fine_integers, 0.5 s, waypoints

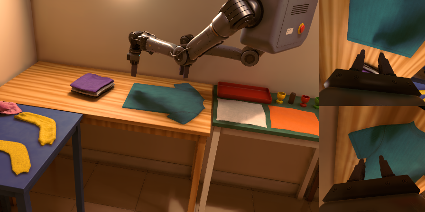R 500 18 903, 0 0 -100, -95 32 0, 42. L 644 284 919, 2 2 -100, -75 66 0, 40. Base. Camera -715 1319 1628, 65 -60 -47, -65 -76 7
50034,1804,90311,18327,-25488,-56,4201,64391,28443,91861,-12779,28420,164,3995,0,0,0

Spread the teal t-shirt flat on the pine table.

49985,1812,88192,18328,-25486,-51,4201,64347,28428,89849,-12779,28422,165,3995,-9,-5,0
